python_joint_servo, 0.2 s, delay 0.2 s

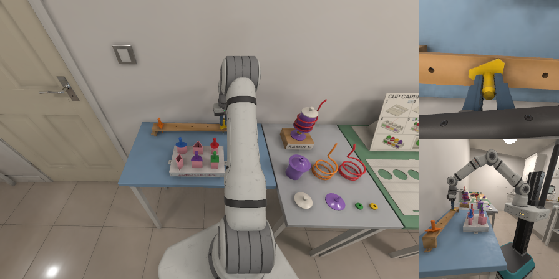R joints 24 52 80 0 48 -7, 644 -265 87, 1 -1 -100, 30 95 0, 15. Torso joints 518. Base. Head -25 48. Camera -4 117 768, 61 -28 -74, -42 -91 0
arm.servo_j([0.426, 0.900, 1.395, -0.003, 0.838, -0.114])
arm.gripper.move(0.015)
torso.move(0.518)
base.move(0.000, 0.000, 0.000)
head.move(-0.431, 0.829)

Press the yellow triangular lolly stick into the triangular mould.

arm.servo_j([0.426, 0.860, 1.391, -0.003, 0.882, -0.114])
arm.gripper.move(0.008)
head.move(-0.428, 0.829)
